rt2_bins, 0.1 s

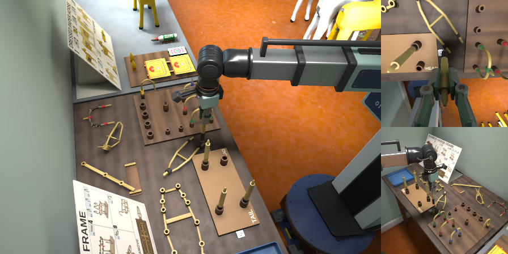R 653 -235 179, 0 -1 -100, 0 -100 1, 14. Base. Camera 884 317 884, -20 -59 -79, -96 29 3

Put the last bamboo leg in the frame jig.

0 119 141 128 128 128 128 255 128 128 128
